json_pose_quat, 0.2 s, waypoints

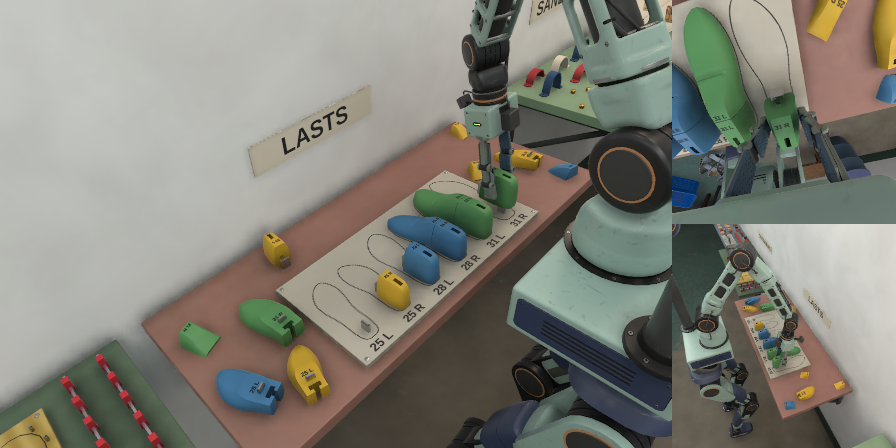R 327 -178 82, -22 0 -97, 0 -100 0, 48. Base. Camera -107 616 724, 60 -48 -64, -68 -73 -10
{"arm": {"position": [0.327, -0.178, 0.082], "rotation": [0.001, 0.994, -0.002, -0.112], "gripper": 0.048}, "base": [0.000, 0.000, 0.000]}

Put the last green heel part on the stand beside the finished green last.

{"arm": {"position": [0.327, -0.178, 0.076], "rotation": [0.002, 0.993, -0.009, -0.114], "gripper": 0.034}}
